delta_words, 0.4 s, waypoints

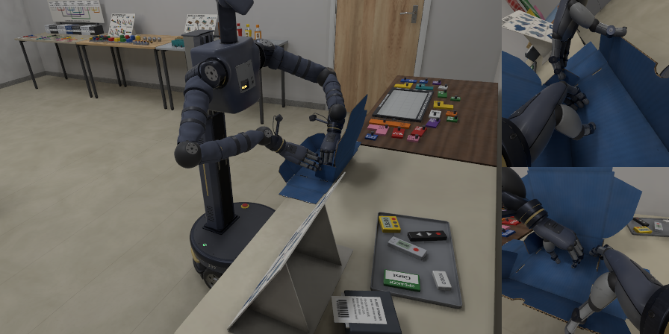R 172 740 1379, 33 81 48, 86 -5 -51, 96, tips 16 -34 109, 22 122 114, 9 124 114, -14 127 109, -29 119 90. L 269 785 1419, 1 100 -1, 43 0 90, 40, tips 14 -20 124, 21 -74 125, 4 -74 125, -12 -75 121, -28 -77 110. Base. Camera 1543, -3 48 88, 100 6 0

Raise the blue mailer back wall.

R right 6 down 7 near 7 tipaway 2 tipleft 3t499504502i499495503m494496502r501490507l501494505 L right 1 down 14 tipleft 1 close 15t499495500i500500500m500500500r500500500l500500500 B500500500
